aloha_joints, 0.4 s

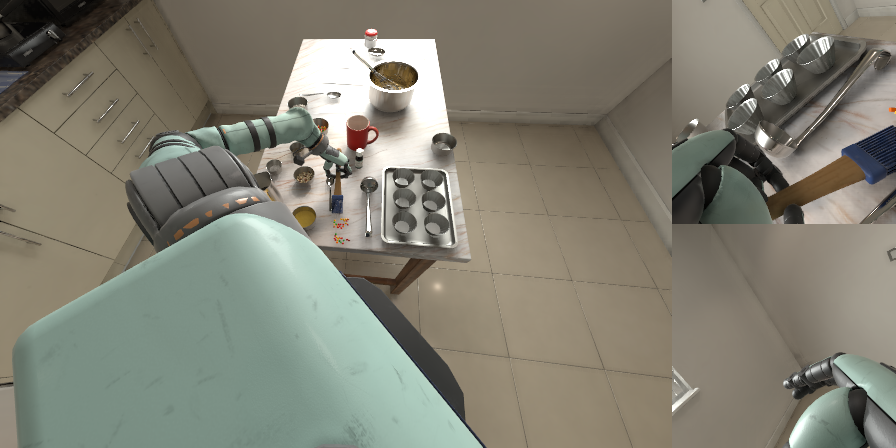R joints 121 51 -76 111 -152 79 -34, 495 54 1396, 50 83 -25, 84 -53 -8, 81, tips 13 -10 103, 18 89 104, 3 90 105. L joints -11 66 -3 98 114 -62 -33, 336 427 846, -7 -9 -99, -74 67 -1, 6, tips 15 -25 91, 15 -50 92, 5 -37 55. Torso joints 307. Head 52 60. Camera 65 54 1416, 25 39 -89, 78 -62 -5
[-0.191, 1.146, -0.051, 1.703, 1.995, -1.079, -0.584, 0.07, 0.015, -0.025, 0.091, 0.015, -0.050, 0.092, 0.005, -0.037, 0.055, 2.119, 0.899, -1.322, 1.944, -2.647, 1.376, -0.599, 1.00, 0.013, -0.010, 0.103, 0.018, 0.089, 0.104, 0.003, 0.090, 0.105, 0.307, 0.900, 1.052]

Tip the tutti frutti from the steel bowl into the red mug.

[-0.182, 1.139, -0.060, 1.692, 2.002, -1.086, -0.586, 0.00, 0.015, -0.030, 0.089, 0.015, -0.047, 0.090, 0.005, -0.037, 0.054, 2.119, 0.898, -1.322, 1.944, -2.647, 1.376, -0.599, 1.00, 0.013, -0.010, 0.103, 0.018, 0.089, 0.104, 0.003, 0.090, 0.105, 0.307, 0.899, 1.050]
